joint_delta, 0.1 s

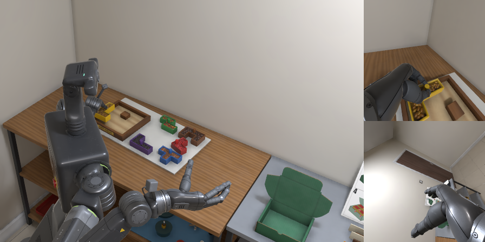R joints 97 130 -51 131 106 -36 115, 268 -432 636, 78 60 16, 62 -76 -20, 96, tips 15 -12 123, 21 106 124, 4 106 125, -13 107 122, -28 104 102. L joints -7 12 57 110 -5 -65 80, 236 683 101, 62 28 -73, 43 -90 2, 4, tips 16 -33 124, 16 -58 125, 7 -45 63, -10 -43 56, -22 -42 51. Torso joints 378. Base. Camera -180 -1186 1474, 34 72 -61, 93 -37 7

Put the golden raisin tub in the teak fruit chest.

L496502495490499511493496t501488496i502512496m500500500r500501501l501500500 B500500500
